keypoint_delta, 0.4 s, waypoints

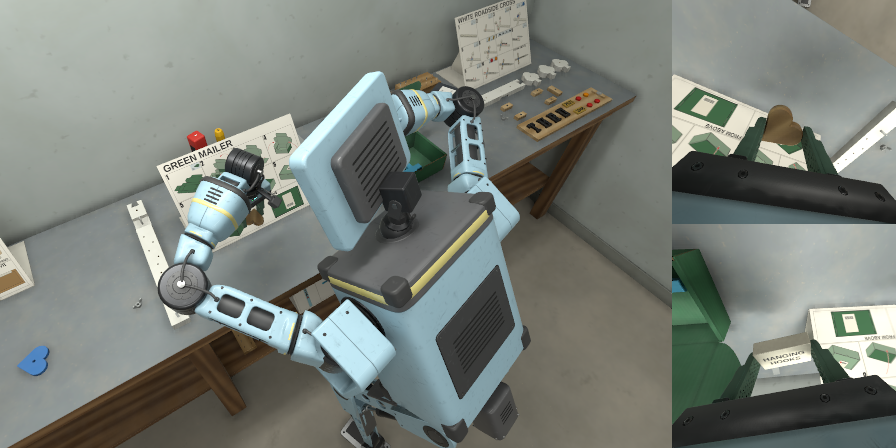R 33 880 956, -30 91 28, -69 0 -72, 68. L -232 884 731, -9 99 8, -69 0 -72, 49. Base. Camera 1053, 0 78 62, 100 0 0

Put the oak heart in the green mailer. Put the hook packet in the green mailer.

R500500500494500493507500507 L500500501508500506494500492 B487437480
